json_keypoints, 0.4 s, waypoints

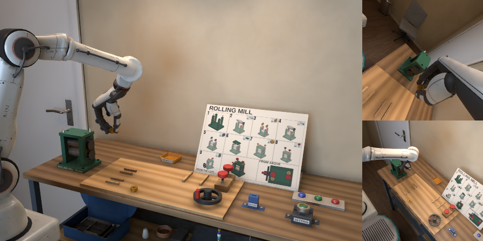R 594 -9 189, 24 -2 -97, -3 100 -3, 14, tips 22 48 177, 34 83 178, 8 83 178, -14 61 79, -31 59 72. Base. Camera -478 -842 609, 87 42 -28, 43 -90 0
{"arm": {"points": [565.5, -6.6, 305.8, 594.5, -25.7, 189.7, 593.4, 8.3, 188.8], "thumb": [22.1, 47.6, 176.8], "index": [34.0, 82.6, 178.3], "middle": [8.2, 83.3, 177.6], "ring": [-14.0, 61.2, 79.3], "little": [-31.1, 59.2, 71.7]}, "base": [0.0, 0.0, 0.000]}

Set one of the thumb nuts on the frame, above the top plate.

{"arm": {"points": [593.7, 82.0, 344.0, 601.9, 71.9, 224.3, 592.8, 90.3, 223.9], "thumb": [23.7, 70.4, 169.4], "index": [32.0, 71.2, 174.4], "middle": [8.0, 73.9, 173.9], "ring": [-14.2, 61.6, 79.0], "little": [-30.5, 59.2, 71.7]}, "base": [-0.1, -0.1, 0.000]}
